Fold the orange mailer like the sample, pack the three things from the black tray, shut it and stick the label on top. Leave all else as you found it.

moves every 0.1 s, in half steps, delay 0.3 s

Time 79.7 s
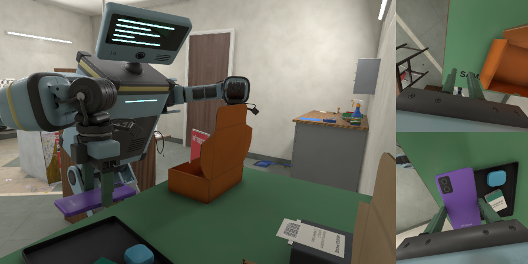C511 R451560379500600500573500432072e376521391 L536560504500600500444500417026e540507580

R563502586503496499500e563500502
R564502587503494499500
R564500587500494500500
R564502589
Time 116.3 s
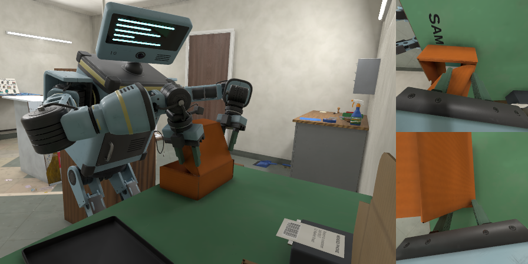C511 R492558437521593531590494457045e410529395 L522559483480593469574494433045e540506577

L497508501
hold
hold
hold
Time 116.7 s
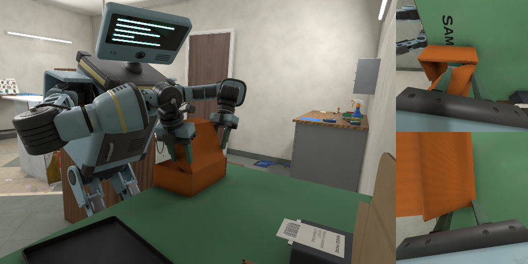C511 R489560439521593531590494457045e408530395 L519561486480593469574494433045e540507579

hold
R514500496 L507500490499498502500
R527500492500498500500 L518500480
R535502485 L528500477500498500500
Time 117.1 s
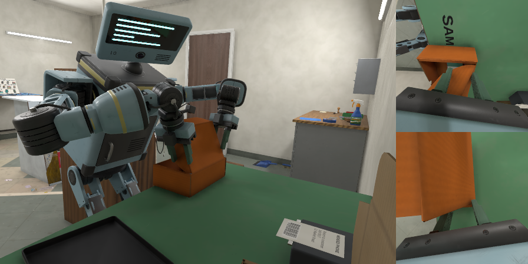C511 R489560439520593531590495457044e408530395 L519561486479593469574494433044e540507579

R535502480 L530500478
R521502486 L522500485
hold
R503500499
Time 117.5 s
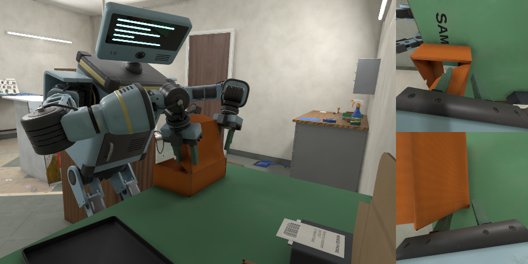C511 R495560436519593532591496459045e413530396 L524561482479593469575494434044e540508575

hold
hold
R513500493 L508500493e499496493
R523500487 L519500485e499496488
R526500485e513494505 L524500481e500498484
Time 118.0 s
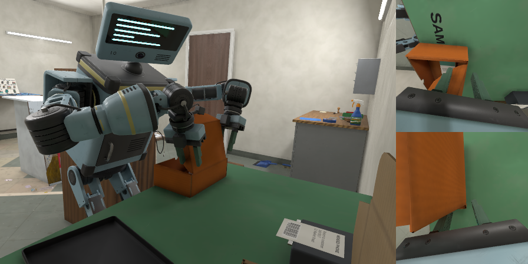C511 R496560435519593532591495459045e414530397 L525561481480593469575494434044e540508575

R526500485 L523500483
R526500485 L523498483
R523502487 L522502485
R514500491 L515500490
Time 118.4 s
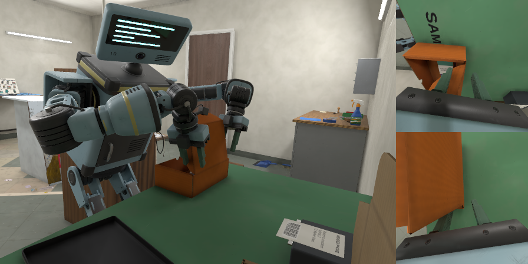C511 R500560432519593532591495459045e417529398 L530561478480593469575494434044e540508572

L506500494
hold
R502500501
R504500500 L502500496
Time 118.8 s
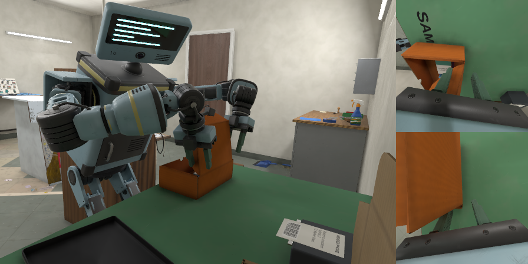C511 R503560430519593532591495459045e419529399 L533561476479593469575495434044e540508570

R512500495 L509500491
R520500488 L517500484
R526500485 L523500483
R526500485 L523498483
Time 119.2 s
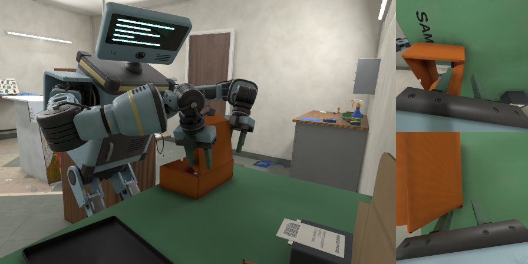C511 R504560430519593532591495458045e420529399 L533561476480593469575494434044e540508569

R525498486 L523498483
R525498486 L521498482
R525500486 L522500480
R523500487 L521500482
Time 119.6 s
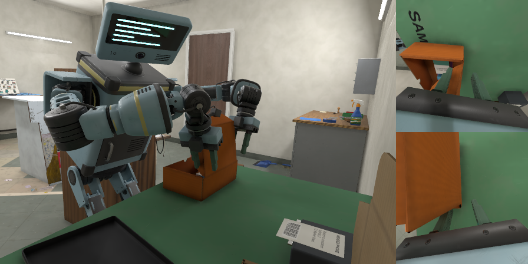C511 R508560427519593532591496458045e424528401 L538561473479593469575495434044e539509565

R515500492 L513500489
hold
hold
hold
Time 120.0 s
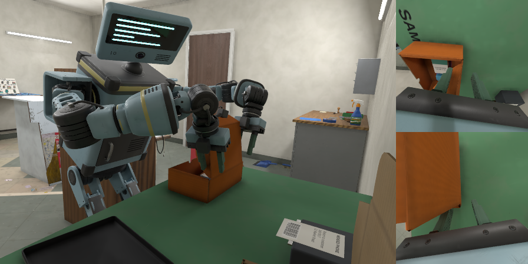C511 R513560424519593532591496459045e427527403 L542561470479593469575495434044e539510562

L496478503500502500500
L493454508500506500500
L488436509
R501496503 L482434513e497462519
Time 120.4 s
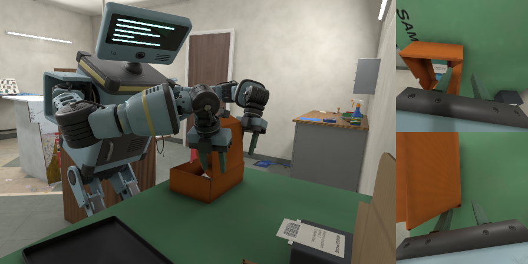C511 R513560424519593531591495459045e427527403 L542561470479593469575495434044e539509562

R494480506501504498500 L473436520
R486458509499506497500e490478490 L469444524
R482440513e485470490 L477466517
R477434517e490468493 L490488506
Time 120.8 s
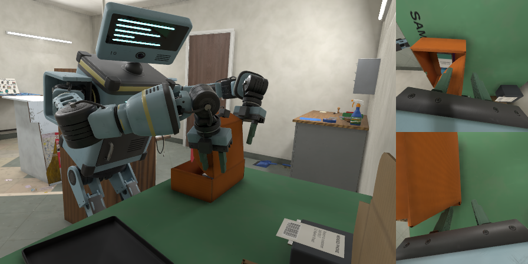C511 R513560424520593532591495458044e427527403 L539548472479593470573494432044e538502565

R472440523 L500500500499500502500
R471448525 L501500498
R480470516
hold
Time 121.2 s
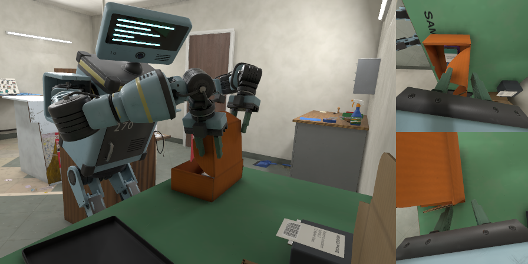C511 R509547427522593531590494456044e424520401 L536542475479593470573494432044e538500567

R500500500502500501500
hold
L500500500500498500500
R506500497500494500500 L499500502500494500500
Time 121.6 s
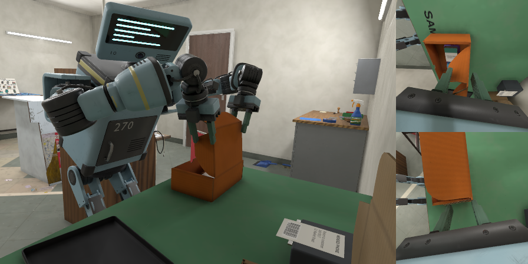C511 R505541430521593531590494456044e423519400 L536542475478593469573494432044e538500567

R514500496500490500500 L496500503500490500500
R514500503500492500500 L497500501500492500500
R510500510
R508500511 L499500502
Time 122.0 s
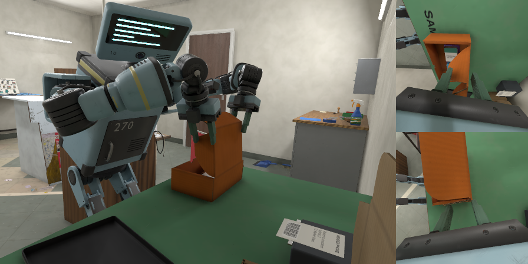C511 R506541429520593532591494458044e424519401 L535542475479593469575494434044e538500568

R507500513 L500500504
L500500504
L499500502
hold
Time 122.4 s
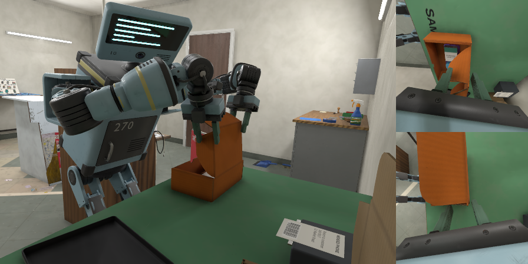C511 R508541431519593532592494461044e427519402 L535542476480593468576494436044e538500569

hold
R484506509 L484506512
R466512520 L471512528
R463520523 L470520531
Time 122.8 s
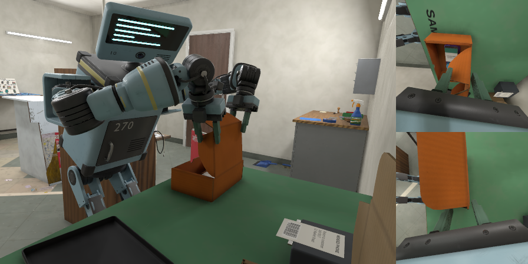C511 R508541432519593532592494461044e427519402 L535542476480593468576494436044e538500569

R469526520 L472526526
R474534515e473516488 L477534522
R480534512 L483536518
R487522507 L490524510
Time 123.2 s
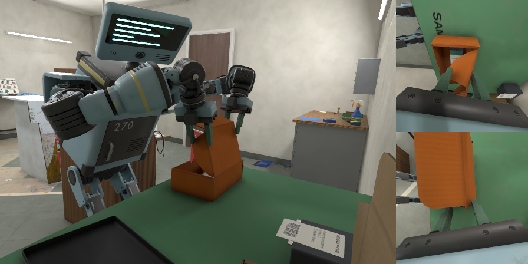C511 R501546436520593532592494460045e421522399 L528546482481593468576494436044e539501576

hold
hold
hold
R493516505 L490516506
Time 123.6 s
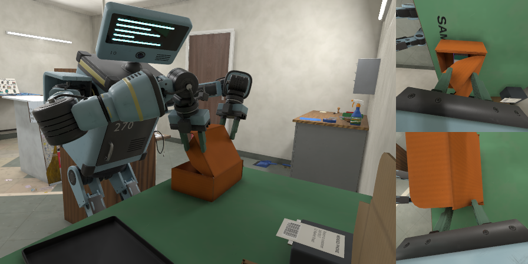C511 R499550437520593532592494461045e418525398 L527551484481593468576494436045e539503578

R486532509500498500500 L484532512500498500500
R487540507 L486540513
R493534505 L492536507
R497522501 L496526503
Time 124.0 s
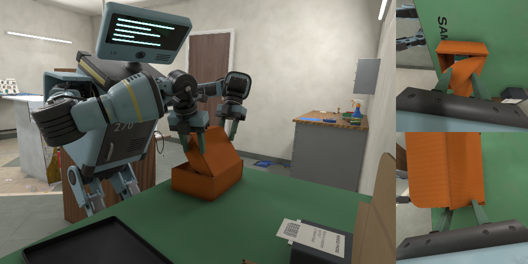C511 R497553438520593532592494461045e416526397 L525554485481593468577494436045e539504580

R503510499
hold
hold
R502500501 L508482527502500501540
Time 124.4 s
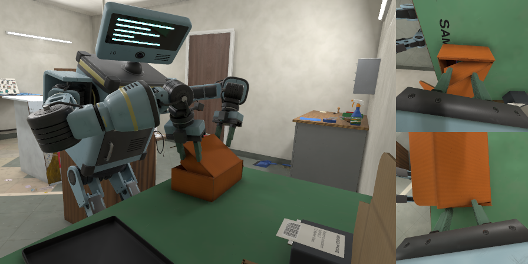C511 R496558439519593532592494462045e415529397 L524558487481593468577493436044e539507581

L513460552502504501540
R506504501 L502448547500518496540e491476538
R510508499 L484452525501530494540
R512512495 L472456510504536493530
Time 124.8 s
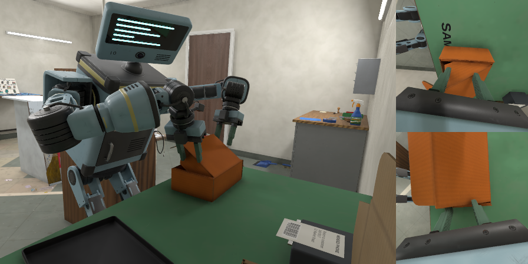C511 R496558438520593532592494462044e415529397 L525553493480593469575494434072e539506586

R513514493 L467460503504538493500
R508510498 L461468497504536493500
R504506502 L456476492504536493500
L453486486504536493500
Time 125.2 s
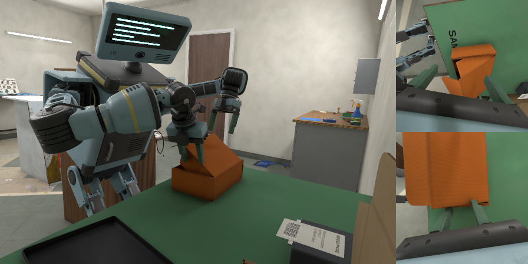C511 R498560437520593532592494461044e416530398 L520545495478594475557492418110e538501585

L451494481502536492500
L453502477502536492500e494484447
L453506477504536493500
L454506475504536493500
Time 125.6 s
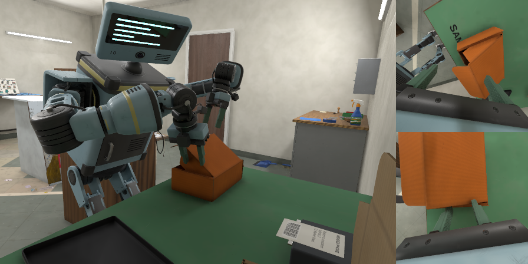C511 R498560437520593532592494461044e416530398 L510541493478596484532491406110e538498576

L452504474502536492500
L452506474502536492500
L454506475502536492500
L454506475504536493500
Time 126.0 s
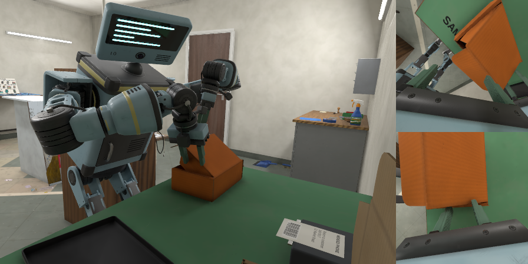C511 R498560437520593532592494461045e416530398 L498542486482598493500493400110e536495563

L453508477504534493500e480490444
L455516478502536492500e479494446
L462524477502536492500e482504449
L473538483504536493500e484514453
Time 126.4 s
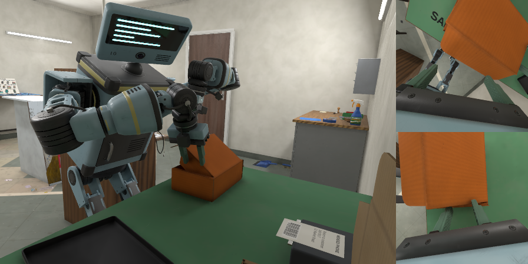C511 R498560437520593532592494461045e416530398 L489543482486599499476496403110e532494550

L484548487503534495500e487518461
L493558492500520496500
L497562494
L499540497
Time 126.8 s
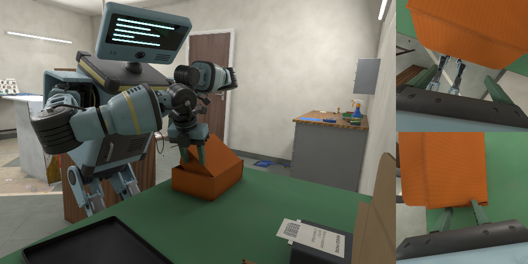C511 R498560437520593532592494461045e416530398 L483551478492600505451500413110e529496540

L501514498500500500500
hold
hold
hold
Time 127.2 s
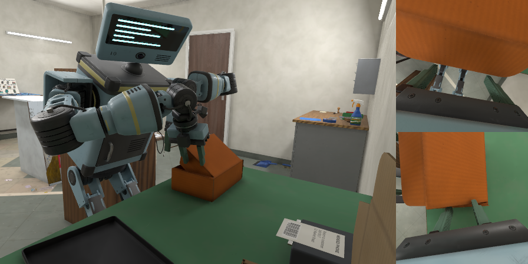C511 R498560437520593532592494461045e416530398 L482560477493600505448500414110e529500538

hold
hold
L502500501
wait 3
R502502505 L511502497
R503504506 L523506492
R503504506 L526514489
L527520487
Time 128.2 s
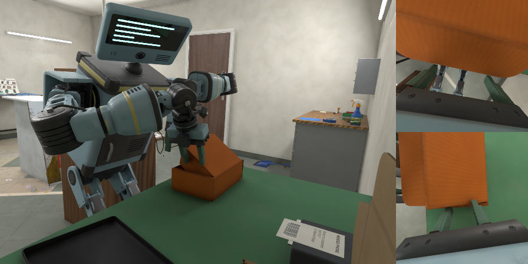C511 R498560437520593532592494461045e416530398 L483560476493600505448500414110e529500538

L529520484498500499500
R500506504501500503500 L530514482497500496500
L530512482494500490500
L528510481491498486500
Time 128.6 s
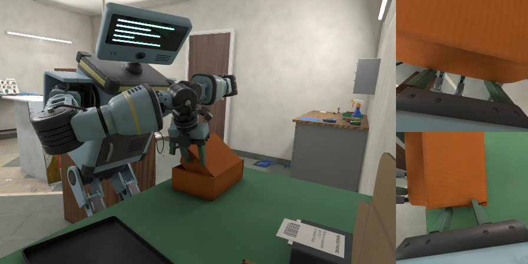C511 R499560438521593532592493461045e417530398 L489564474493600505448500415110e530503538

L527506483490498485500
L525502484491500488500
L516498491495500493500
L507498495
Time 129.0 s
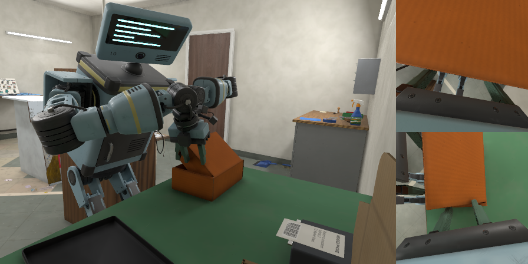C511 R499560438521593532592493461045e417530398 L494566470501600500448501415110e530504538

hold
hold
R495514509 L501500503
R492520511501500503500 L502502505
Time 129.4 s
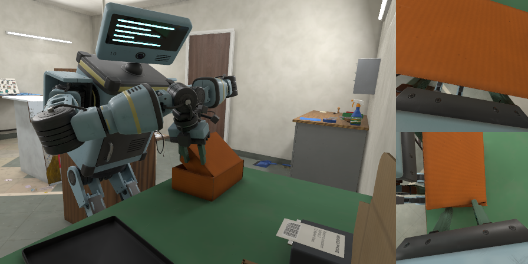C511 R499560438521593532592493461045e417530398 L496566469505600498448501415110e529503538

R490524510 L502502505498500499500
R491526509e494506499 L501500503496500498500
R493526508e496504500 L495500504496500495500
R494522506 L493502505
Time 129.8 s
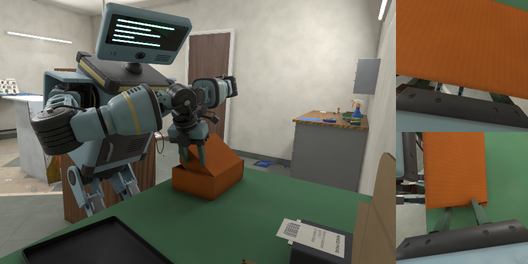C511 R498561438521593531592492460045e416531397 L496567470505600498447501415110e530503538

L495502504
L500500500498498499500
hold
hold
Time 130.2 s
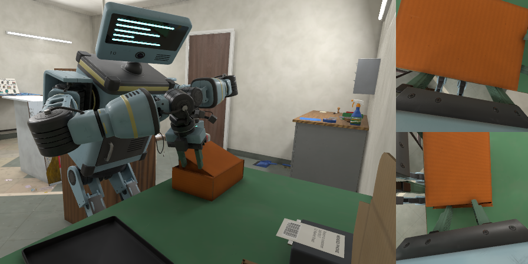C511 R497564439521593531592493461045e414532397 L495567471507600496447500415110e530503539

L496474507503500504460
L494448515503500506460
L502434513503500506460
R501506503501502503500 L512438507505500507460e499470515
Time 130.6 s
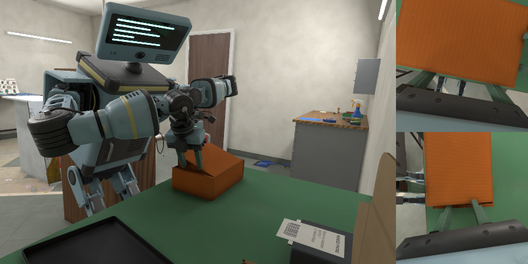C511 R497564439521593531592493461045e414532397 L495567471507600496447500415107e530502539

L531460496505500507472
R499502497 L544488490
R493484471 L536518488501500503500
R488466441498502499500 L523540492
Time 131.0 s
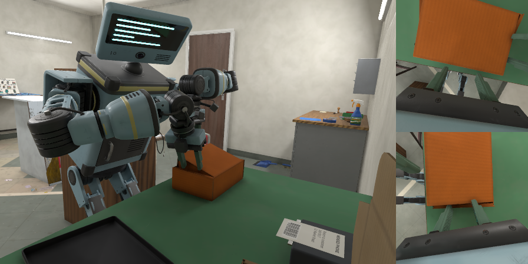C511 R496565439520593531592494460045e415532397 L498553473501600499446500416044e530497542

R502466424491504488500 L507546495
R521480423484506480500 L501544498
R537490427478510477500e485488494 L500542500
R546496432477510476500e490490497 L502542501
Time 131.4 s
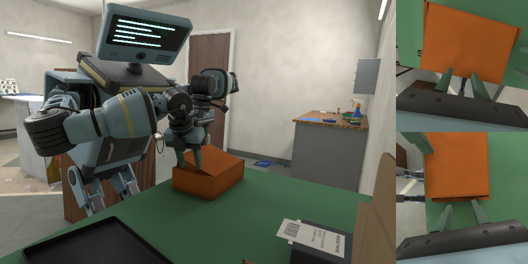C511 R495560431522593530591492460044e410530395 L503558471500600500446500416043e531501542

R550498432475510475500 L500532500
R549500431477510476500 L500524500
R548500433478510474500 L501516498
R548500433478510474500 L501510498
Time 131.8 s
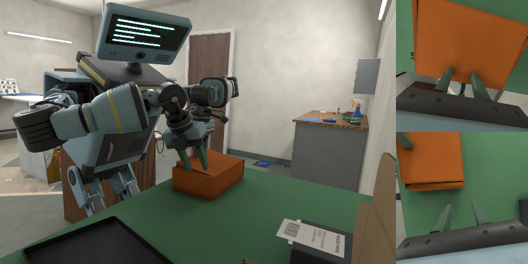C511 R505558413542590511584466457044e408528395 L503568471500600500447500416043e532505542

R549500431478510474500
R549500431478510474500
R548500433476510473500
R548498433476510473500e505508503
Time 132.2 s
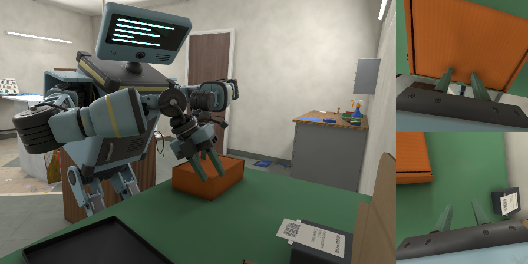C511 R514558400556583495574447458044e408530395 L503570471500600500446500416043e532506541

R549498431478510474500
R549498431477510476500
R547500434477508476500
R542500443480508478500
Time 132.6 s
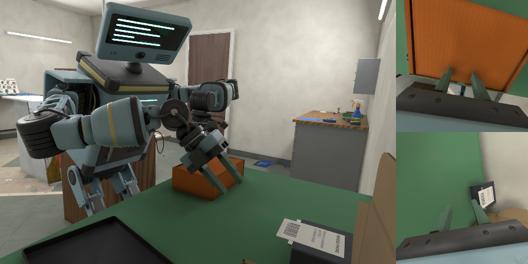C511 R525558385570568477559427465044e410533396 L503570471500600500446500416043e532506541

R525500466490506485500
R508500489497502494500
hold
hold
